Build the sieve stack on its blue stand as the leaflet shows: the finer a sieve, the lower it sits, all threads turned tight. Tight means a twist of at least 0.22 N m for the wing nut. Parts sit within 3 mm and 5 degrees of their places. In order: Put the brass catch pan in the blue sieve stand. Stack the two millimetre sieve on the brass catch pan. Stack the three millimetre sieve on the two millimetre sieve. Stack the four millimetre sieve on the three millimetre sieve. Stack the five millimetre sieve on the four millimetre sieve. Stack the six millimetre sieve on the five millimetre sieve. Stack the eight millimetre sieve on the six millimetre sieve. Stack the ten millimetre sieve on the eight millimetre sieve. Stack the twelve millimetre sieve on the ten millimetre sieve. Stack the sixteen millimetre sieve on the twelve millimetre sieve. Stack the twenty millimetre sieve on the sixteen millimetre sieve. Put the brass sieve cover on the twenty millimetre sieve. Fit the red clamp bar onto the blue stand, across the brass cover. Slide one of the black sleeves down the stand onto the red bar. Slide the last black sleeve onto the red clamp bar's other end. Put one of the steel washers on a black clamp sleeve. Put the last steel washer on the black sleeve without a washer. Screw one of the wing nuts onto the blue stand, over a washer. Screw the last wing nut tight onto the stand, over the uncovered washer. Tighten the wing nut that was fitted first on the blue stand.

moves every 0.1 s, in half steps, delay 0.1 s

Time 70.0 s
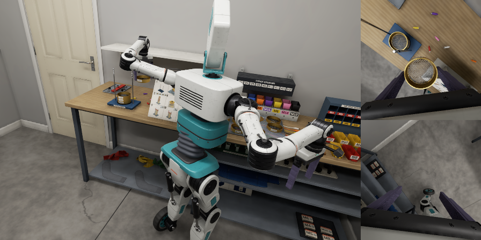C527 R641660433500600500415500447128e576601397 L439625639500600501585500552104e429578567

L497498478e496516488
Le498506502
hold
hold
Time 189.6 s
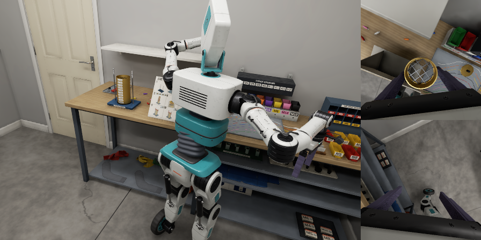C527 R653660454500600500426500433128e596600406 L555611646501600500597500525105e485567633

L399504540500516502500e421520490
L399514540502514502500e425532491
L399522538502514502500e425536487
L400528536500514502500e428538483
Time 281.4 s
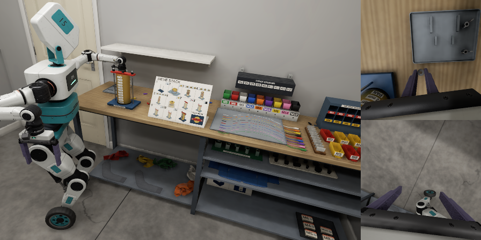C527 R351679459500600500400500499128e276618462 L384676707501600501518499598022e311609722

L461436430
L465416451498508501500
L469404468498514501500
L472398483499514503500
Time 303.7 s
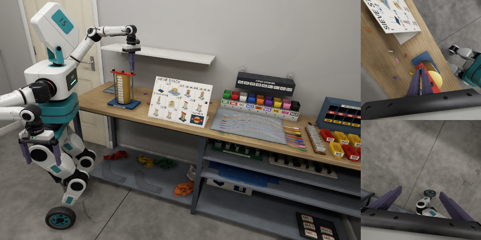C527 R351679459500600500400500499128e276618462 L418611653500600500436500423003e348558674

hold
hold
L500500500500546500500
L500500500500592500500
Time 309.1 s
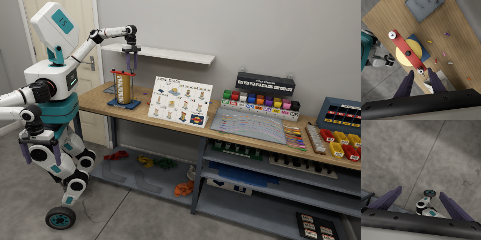C527 R351679459500600500400500499128e276618462 L418611653500600500564500577046e350561678

L500498500500388500500e499498498
L500500500500390500500
L501502502500390500500e502502503
L500500500502390499500e502504503
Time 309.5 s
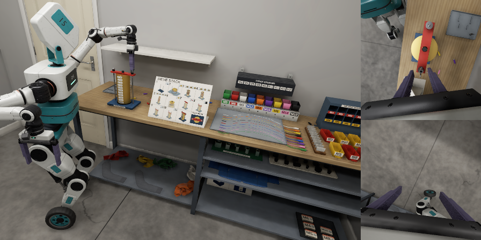C527 R351679459500600500400500499128e276618462 L418611653500600500476500597046e349560676

L500500500500390500500
L500500500500390500500e500500500
L500500500500390500500
L500502500500388500500e502502503
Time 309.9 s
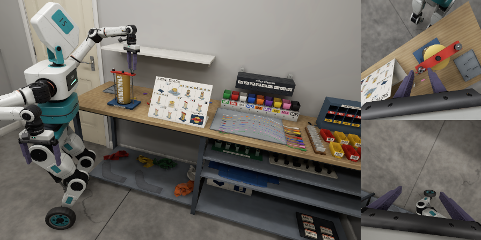C527 R351679459500600500400500499128e276618462 L418610653500600500418500557046e349560676

L499500498500388500500
L500500500500390500500e502500499
L500498500500390500500
L500500500500394500460
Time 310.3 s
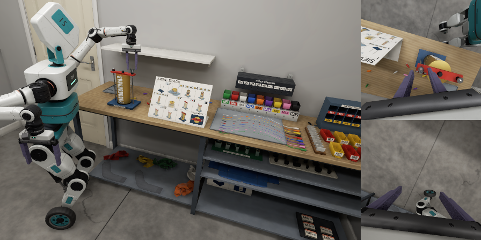C527 R351679459500600500400500499128e276618462 L418611653500600500406500467046e349559676

L500502500500420500460
L500502500500450500460
L500502500500476500500
L500500500
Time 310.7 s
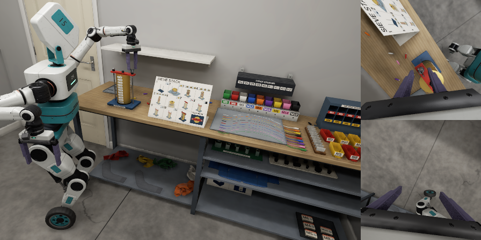C527 R351679459500600500400500499128e276618462 L418611653500600500433500426046e348558674

L500500500500500500474
hold
hold
hold
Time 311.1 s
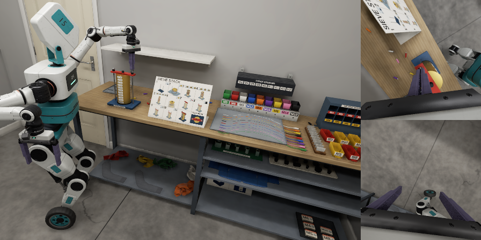C527 R351679459500600500400500499128e276618462 L418611653500600500435500424003e348558674

L500500500500546500500
L500500500500592500500
L500500500500610500500
L500500500500610500500
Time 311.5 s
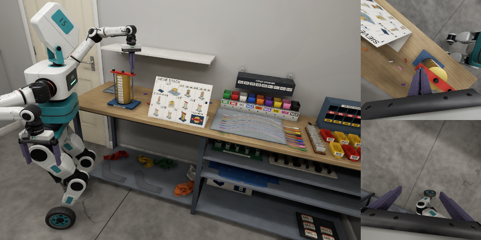C527 R351679459500600500400500499128e276618462 L418611653500600500409500458003e348559676

L502500499500610500500
L503500501500610500500
L503500501500612500500
L503500501500612500500e508512509
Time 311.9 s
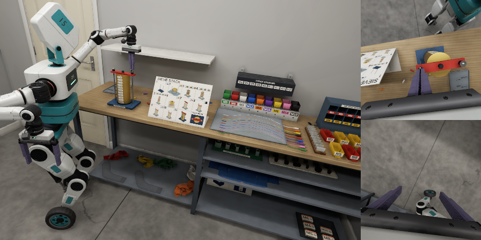C527 R351679459500600500400500499128e276618462 L418611653500600500413500549003e352565680

L503500501500610500500
L503498501499610498500
L503498501497610499500
L503498501498610501500
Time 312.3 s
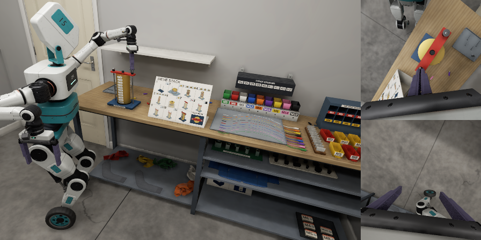C527 R351679459500600500400500499128e276618462 L418611653500600500467500595003e353567682

L502498499500610500500e507510503
L502498499499612498500
L502498499499612498500e501504502
L502498499500610500500e499498498
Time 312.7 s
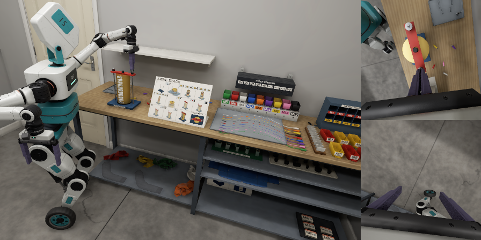C527 R351679459500600500400500499128e276618462 L418611653500600500557500582003e355570683

L502498499500610500500
L502498499499612498500e500498500
L502498499500612500500
L502498499500610500500e499496498
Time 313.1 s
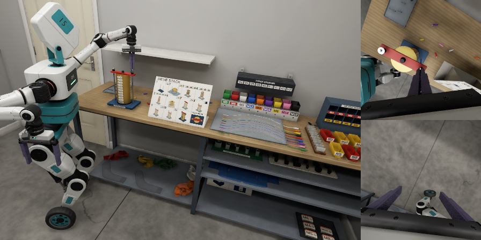C527 R351679459500600500400500499128e276618462 L418611653500600501599500513003e355570683

L502498499498610501500e497496499
L502498499499612498500
L502498499497612499500e499500498
L502498499498610501500
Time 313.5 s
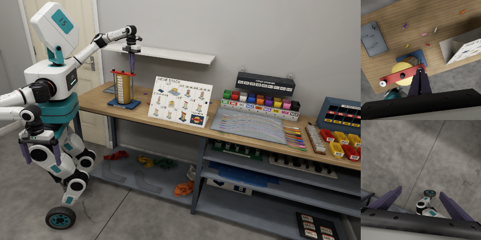C527 R351679459500600500400500499128e276618462 L418611653500600500583500444003e355570684

L502498499500610500500e504504499
L502498499500612500500
L502498499500612500500
L502498499500606500540
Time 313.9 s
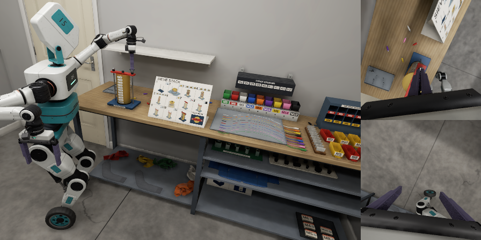C527 R351679459500600500400500499128e276618462 L418611653500600500504500400003e356572684

L502498499500580500540
L500498500498550501540
L500498500498524501540
L500498500500508500540e496494498
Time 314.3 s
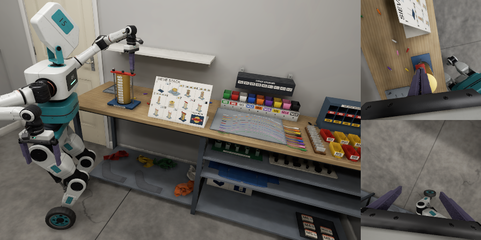C527 R351679459500600500400500499128e276618462 L418611653500600500463500407013e358574684

L500500500500500500522
hold
L500500500500500500500
hold
hold
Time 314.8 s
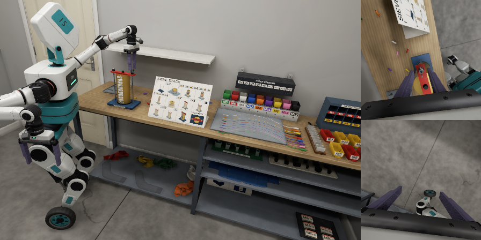C527 R351679459500600500400500499128e276618462 L419611653500600500462500408046e357573684

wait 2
L497500499
hold
L500500500
hold
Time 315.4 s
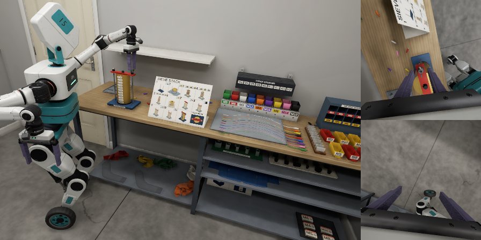C527 R351679459500600500400500499128e276618462 L418611653500600500462500408046e357573684

hold
L500500500500454500500
L500500500500408500500
L500500500500390500500e486476493
L500500500500390500500e481468489
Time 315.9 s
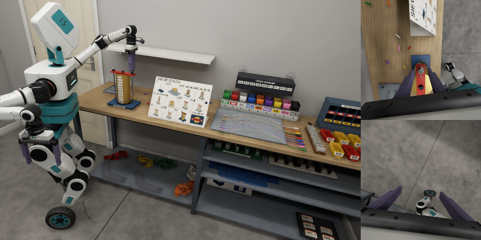C527 R351679459500600500400500499128e276618462 L418611653500600500495500400046e357573684

L500498500500390500500
L500500500500388500500
L500500500500388500500e490484492
L500500500500390500500
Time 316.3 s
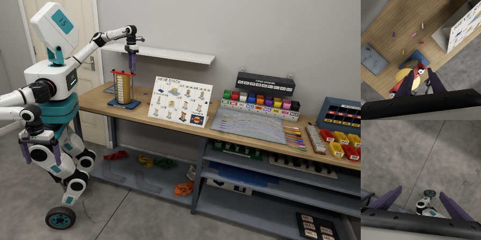C527 R351679459500600500400500499128e276618462 L418611653500600500578500437046e353567682

L500500500500390500500
L500500500500390500500e489484491
L500500500500390500500
L499500498500390500500
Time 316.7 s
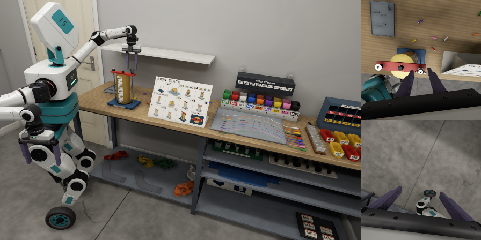C527 R351679459500600500400500499128e276618462 L418611653500600500600500504046e351564680

L500500500500390500500
L500500500502390499500
L500500500502388499500
L500500500500388500500
